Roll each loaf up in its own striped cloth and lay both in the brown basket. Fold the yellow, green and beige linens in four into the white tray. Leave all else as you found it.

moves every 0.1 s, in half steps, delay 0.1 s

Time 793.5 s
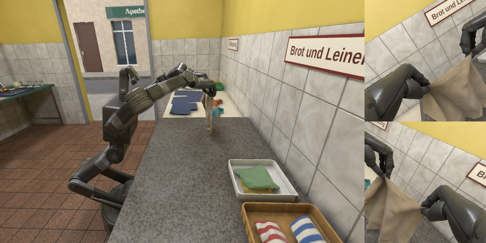C524 R541574513539586533581451532000t513542624i521548625m505549626r487547622l472549609e452556429 L539574558545586475415550517000t515458625i522449626m506453626r488453622l472452609e456574636

hold
hold
hold
hold
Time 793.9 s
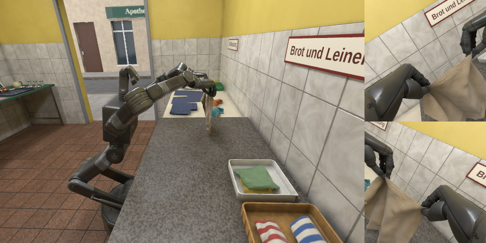C524 R541574513539586533581451532000t513542624i521548625m505549626r487547622l472549609e452556429 L539574558545586475415550517000t515458625i522449626m506453626r488453622l472452609e456574636

hold
hold
hold
hold
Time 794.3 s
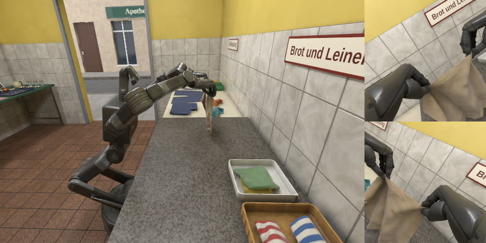C524 R541574513539586533581451532000t513542624i521548625m505549626r487547622l472549609e452556429 L539574558545586475415550517000t515458625i522449626m506453626r488453622l472452609e456574636

hold
hold
hold
hold
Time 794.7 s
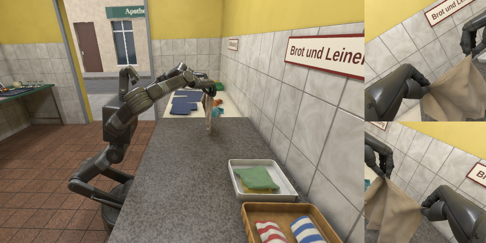C524 R541574513539586533581451532000t513542624i521548625m505549626r487547622l472549609e452556429 L539574558545586475415550517000t515458625i522449626m506453626r488453622l472452609e456574636

hold
hold
hold
hold
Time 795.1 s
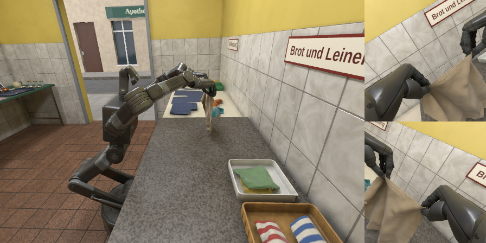C524 R541574513539586533581451532000t513542624i521548625m505549626r487547622l472549609e452556429 L539574558545586475415550517000t515458625i522449626m506453626r488453622l472452609e456574636

hold
hold
hold
hold
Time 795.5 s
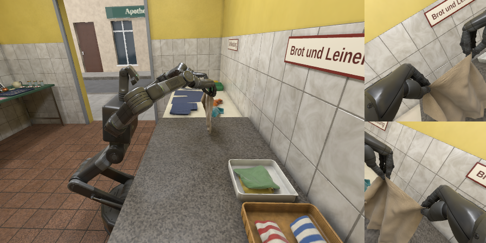C524 R541574513539586533581451532000t513542624i521548625m505549626r487547622l472549609e452556429 L539574558545586475415550517000t515458625i522449626m506453626r488453622l472452609e456574636

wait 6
B500499500
B502491500
B505477500
B509463500
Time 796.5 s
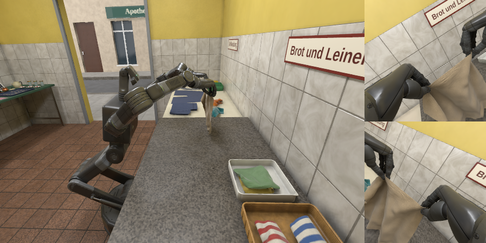C524 R541574513540586532581451533000t513542624i521548625m505549626r487547622l472549609e453556425 L539574557545586475415550517000t515458625i522449626m506453626r488453622l472452609e457574631

B511452500
B513446500
B513444500
B512448500
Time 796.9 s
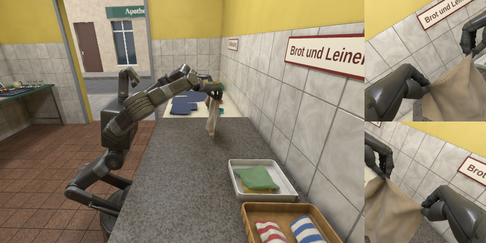C524 R548575489539586533581451532000t513542624i521548625m505549626r487547622l472549609e459557402 L546574533545586475415549517000t515458625i522449626m506453626r488453622l472452609e463574609

L495496508500500500500 B510457500
L493496507 B507469500
B504483500
hold
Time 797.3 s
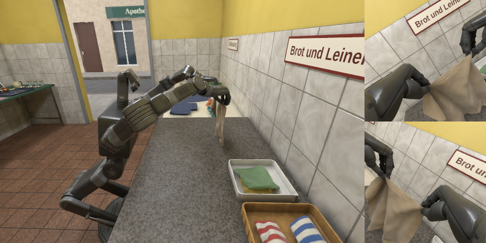C524 R552575471539586533581451532000t513542624i521548625m505549626r487547622l472549609e463556388 L550574516545586476415549518000t515458625i522449626m506453626r488453622l472452609e466574595

hold
hold
hold
hold
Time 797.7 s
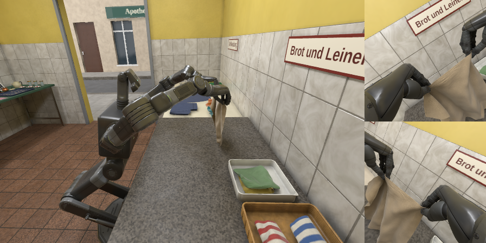C524 R552574474540586533581451532000t513542624i521548625m505549626r487547622l472549609e463556389 L550574518545586475415549517000t515458625i522449626m506453626r488453622l472452609e467574595

hold
hold
hold
hold
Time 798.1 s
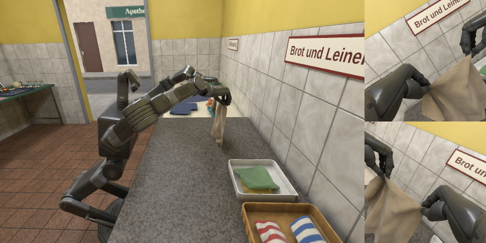C524 R552574472539586533581451532000t513542624i521548625m505549626r487547622l472549609e463556388 L550574516545586476415549517000t515458625i522449626m506453626r488453622l472452609e467574595

hold
hold
hold
hold
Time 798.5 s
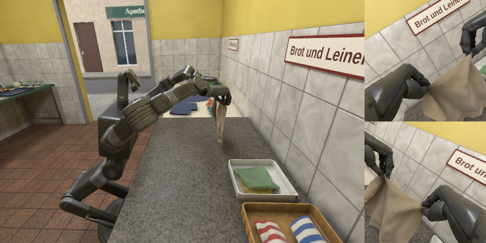C524 R552574472539586533581451532000t513542624i521548625m505549626r487547622l472549609e463556388 L550574517545586475415549517000t515458625i522449626m506453626r488453622l472452609e467574595

hold
hold
hold
hold
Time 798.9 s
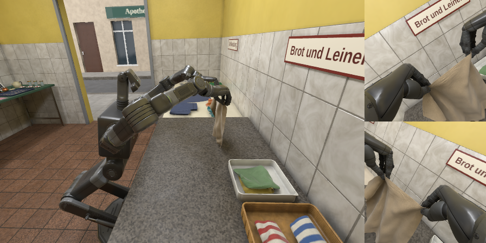C524 R552574472539586533581451532000t513542624i521548625m505549626r487547622l472549609e463556388 L550574517545586475415549517000t515458625i522449626m506453626r488453622l472452609e467574595

hold
hold
hold
hold
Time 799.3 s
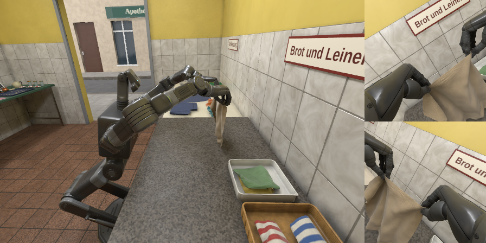C524 R552574472539586533581451532000t513542624i521548625m505549626r487547622l472549609e463556388 L550574517545586475415549517000t515458625i522449626m506453626r488453622l472452609e467574595

hold
hold
hold
hold
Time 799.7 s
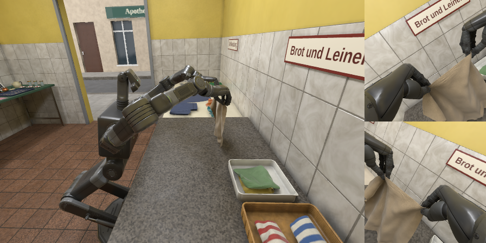C524 R552574472539586533581451532000t513542624i521548625m505549626r487547622l472549609e463556388 L550574517545586475415549517000t515458625i522449626m506453626r488453622l472452609e467574595

hold
hold
hold
hold
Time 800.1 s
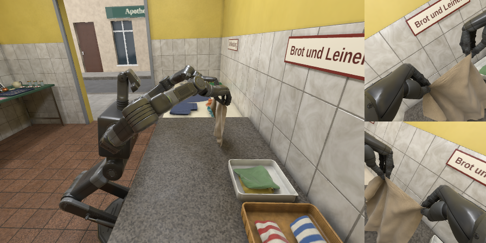C524 R552574472539586533581451532000t513542624i521548625m505549626r487547622l472549609e463556388 L550574517545586475415549517000t515458625i522449626m506453626r488453622l472452609e467574595

hold
hold
hold
hold
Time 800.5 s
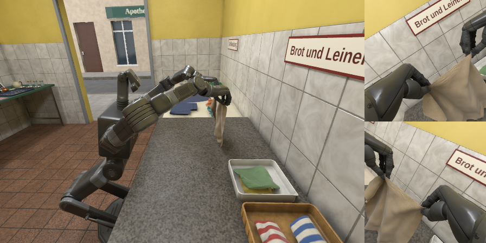C524 R552574472539586533581451532000t513542624i521548625m505549626r487547622l472549609e463556388 L550574517545586475415549517000t515458625i522449626m506453626r488453622l472452609e467574595

hold
hold
hold
hold
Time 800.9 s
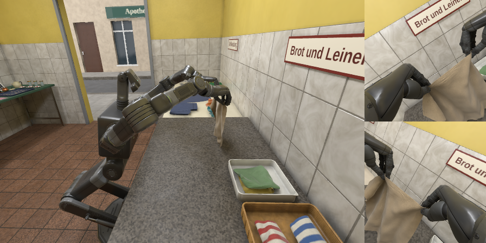C524 R552574472539586533581451532000t513542624i521548625m505549626r487547622l472549609e463556388 L550574517545586475415549517000t515458625i522449626m506453626r488453622l472452609e467574595

hold
hold
hold
hold
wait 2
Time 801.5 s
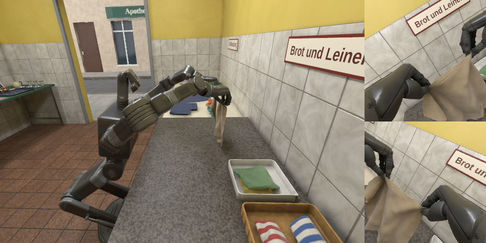C524 R552574472539586533581451532000t513542624i521548625m505549626r487547622l472549609e463556388 L550574517545586475415549517000t515458625i522449626m506453626r488453622l472452609e467574595

hold
hold
hold
hold
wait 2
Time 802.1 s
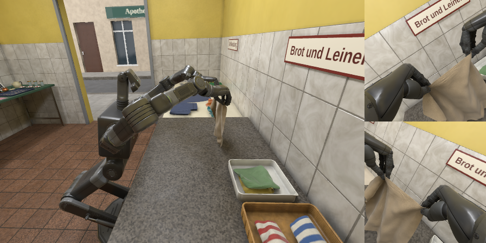C524 R552574472539586533581451532000t513542624i521548625m505549626r487547622l472549609e463556388 L550574517545586475415549517000t515458625i522449626m506453626r488453622l472452609e467574595

hold
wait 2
R508496501 L508496503
R518494504500500498500 L518494504
R527494507 L529494507498500498500
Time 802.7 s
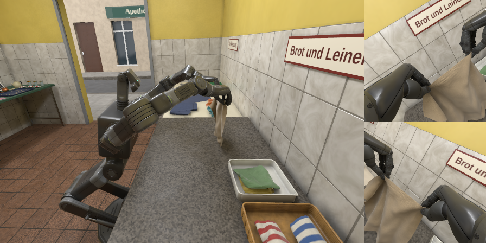C524 R554574473540586533581450532000t513542624i521548625m505549626r487547622l472549609e464557389 L552574517545586476415549517000t515458625i522449626m506453626r488453622l472452609e467574594

R535492508502500498500 L537492508498500496500
R539492508502502496500 L539492508
R539492508 L539492508498500496500
R537492508500500496500 L537492508
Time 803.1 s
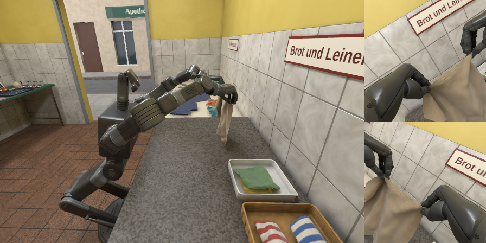C524 R562573475541585534580449531000t513542624i521548625m505549626r487547622l472549609e469558394 L561573519547585475416551517000t515458625i522449626m506453626r488453622l472452609e470575591

R537494508 L539494510
R540494506502502496500 L540494506498500496500
R540496506 L540496506e512502483
R540496506500500496500 L539498508498498496500
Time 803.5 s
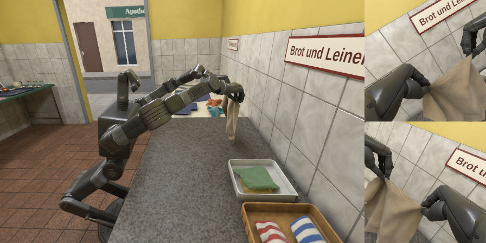C524 R572572476543584534579447530000t513542624i521548625m505549626r487547622l472549609e475560400 L570572521548584474417553517000t515458625i522449626m506453626r488453622l472452609e473576588

R541496509500500496500 L541498509498498496500
R546500507502502496500 L547500509498498496500
R551500508502502496500 L551498508498500496500
R550502505503500494500 L549502507498500496500
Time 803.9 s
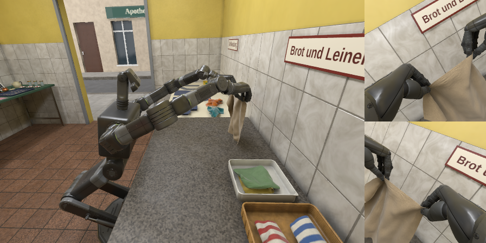C524 R582572478545582535578445529000t513542624i521548625m505549626r487547622l472549609e481564407 L580572523550582473418555516000t515458625i522449626m506453626r488453622l472452609e478578582

R546502507 L546502507498498496500
R534502504501502494500 L534502506498498496500
R520504502 L520504502499500494500
R502508498502500496500 L502508500
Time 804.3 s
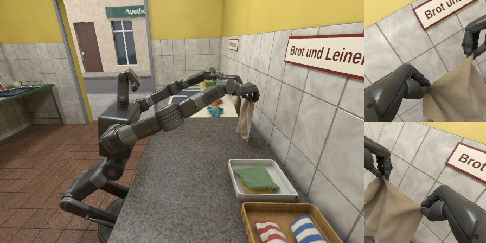C524 R590574479547581535577443529000t513542624i521548625m505549626r487547622l472549609e485568413 L589574524553581473420558515000t515458625i522449626m506453626r488453622l472452609e481580578

R488512497502500498500 L486512496
R475520493 L474522495e489504525
R464528494e479484468 L465528492
R459534491e476480465 L458532493
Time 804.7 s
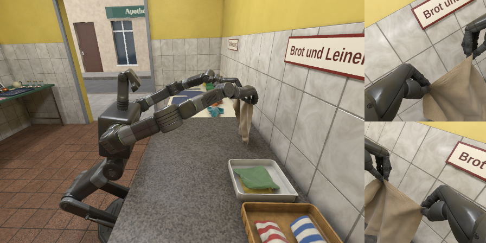C524 R586578479548580536576442528000t513542624i521548625m505549626r487547622l472549609e482567408 L585579523554580473420558515000t515458625i522449626m506453626r488453622l472452609e478581583

R457532491e475482467 L459532491
R459534491e479488472 L461534492
R462530494 L465530492500500502500
R464526494500500502500 L464526494
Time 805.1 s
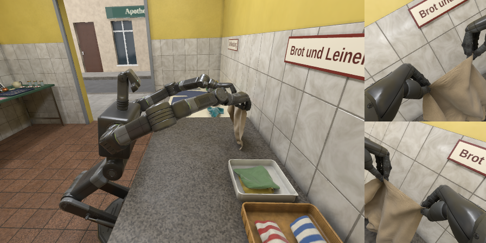C524 R578585477548580536576441528000t513542624i521548625m505549626r487547622l472549609e477563401 L577586521554580473420558514000t515458625i522449626m506453626r488453622l472452609e475584589

R462526496 L464524494500500502500
R462524494498500502500 L464524496
R464524494498498502500 L464524496502500502500
R464524494500498502500 L464524494
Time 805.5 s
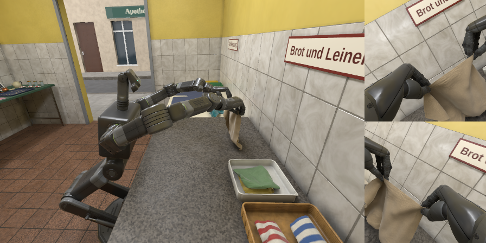C524 R571591476547581535577443529000t513542624i521548625m505549626r487547622l472549609e474564395 L569591520553581473419557515000t515458625i522449626m506453626r488453622l472452609e473586594

R466524494500500502500 L466522494
R478514498 L478514496500502502500
hold
hold
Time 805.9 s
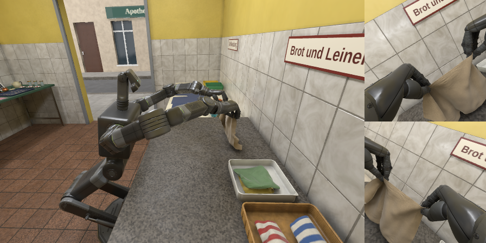C524 R567595475547581535577443529000t513542624i521548625m505549626r487547622l472549609e473566392 L565595519552581473419557515000t515458625i522449626m506453626r488453622l472452609e471588596

hold
hold
R482508496 L482508498
R468520495500500502500 L468520495500500502500
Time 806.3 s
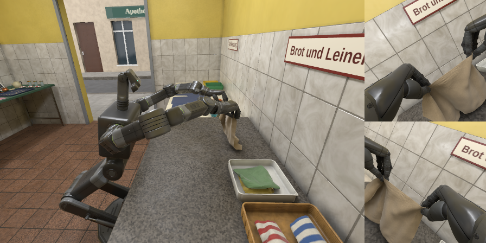C524 R566595475546581535577443529000t513542624i521548625m505549626r487547622l472549609e473566391 L564596519552581473419556515000t515458625i522449626m506453626r488453622l472452609e471588597

R462526494 L464526494
R464526494498500502500 L464524494e491504511
R466526494 L466526494502500502500
R466526494500498502500 L466526494
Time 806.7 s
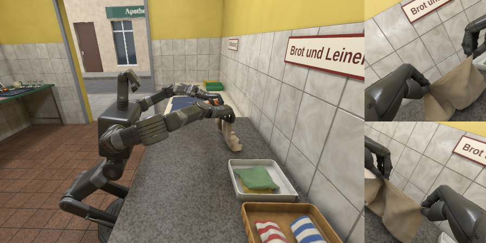C524 R558601474545582534578445529000t513542624i521548625m505549626r487547622l472549609e471570386 L557601518551582474418555515000t515458625i522449626m506453626r488453622l472452609e469590600

R466528494500498502500 L466528494
R467528492 L466526494500500502500
R466526494498500502500 L467526492502502504500
R468526495498500504500e492508485 L466526494
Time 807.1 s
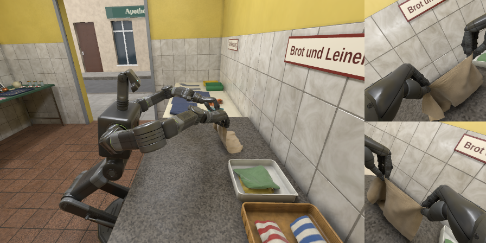C524 R552608472544583534579446530000t513542624i521548625m505549626r487547622l472549609e470574381 L550608517549583474417554516000t515458625i522449626m506453626r488453622l472452609e467593602

R466528494e491506487 L466526494500500502500
R467528492 L469528493500500502500
R467528492500500502500 L469528493502500504500
R469528493 L467528492
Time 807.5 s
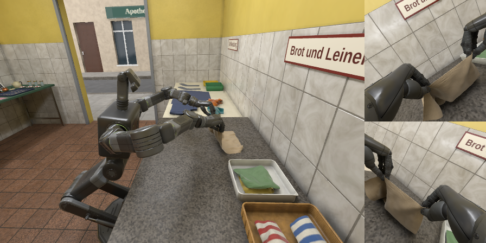C524 R545614471543584534579447530000t513542624i521548625m505549626r487547622l472549609e468576378 L543614515547584474416552516000t515458625i522449626m506453626r488453622l472452609e466595603

R468526495498498502500 L466528494
R466528494498498504500 L468528495500500502500
R468528495 L469528493
R469528493500500502500 L469528493502502504500
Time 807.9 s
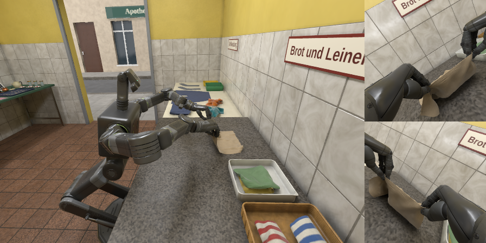C524 R538621470541585533580449531000t513542624i521548625m505549626r487547622l472549609e466580374 L537621514546585474416551516000t515458625i522449626m506453626r488453622l472452609e465599605

R469530493500500502500 L469528493e498506504
R468528495498500504500 L468528495e498506502
R468530495 L468530495500500502500
R468528495 L468530495500500504500
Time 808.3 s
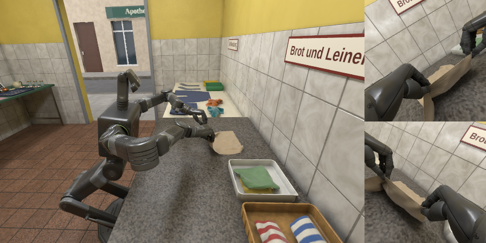C524 R532627468540586532581451532000t513542624i521548625m505549626r487547622l472549609e465584372 L530627512545586474415550517000t515458625i522449626m506453626r488453622l472452609e465601605

R469530493500498502500 L469530493502500504500
R469528493500498504500 L469528493
R469528493498500504500 L469528493502500502500
R469526493498500504500e493508493 L469526493502500504500
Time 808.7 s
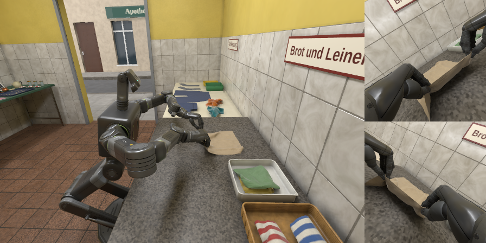C524 R525634466538587532582453532000t513542624i521548625m505549626r487547622l472549609e463588369 L524634511543587475414547518000t515458625i522449626m506452626r488453622l472452609e465604605

R467524492e491504491 L467524492
R465524492498500504500e489510489 L465522492500502504500
R467522492498500504500e491510491 L467522492502502504500
R471516493498498504500e489508491 L471518493502500504500
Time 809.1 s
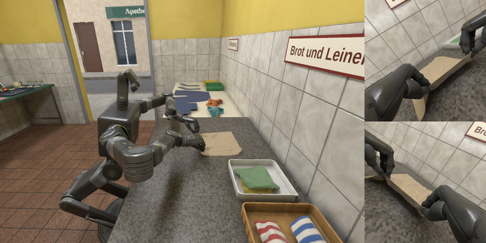C524 R519639465536588531583455533000t513542624i521549625m505549626r487547622l472549609e461590367 L517639509540588476413545519000t515458625i522449626m506452626r488453622l472452609e466606605

R476512495 L477512493
R482508496500500502500 L482508496500500502500
hold
R496500500
